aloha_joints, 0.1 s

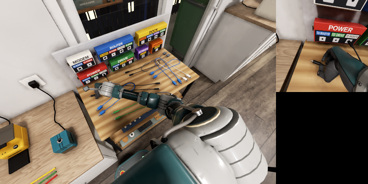R joints 28 24 -47 87 13 -51 76, 603 -29 2, 13 45 -88, 95 -31 -1, 5, tips 18 32 106, 18 62 108, 6 43 74, -10 40 66, -21 39 60. Torso joints 756. Base. Head -34 57. Camera 111 -42 663, 44 -30 -84, -57 -83 0
[0.483, 0.426, -0.818, 1.519, 0.229, -0.893, 1.322, 0.05, 0.018, 0.032, 0.106, 0.018, 0.062, 0.108, 0.006, 0.043, 0.074, -0.010, 0.040, 0.066, -0.021, 0.039, 0.060, 0.756, 0.000, 0.000, 0.000, -0.600, 1.000]

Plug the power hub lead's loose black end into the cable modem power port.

[0.479, 0.422, -0.819, 1.507, 0.224, -0.880, 1.322, 0.05, 0.018, 0.032, 0.106, 0.018, 0.062, 0.108, 0.007, 0.043, 0.073, -0.010, 0.040, 0.066, -0.021, 0.039, 0.060, 0.756, 0.000, 0.000, 0.000, -0.600, 1.000]
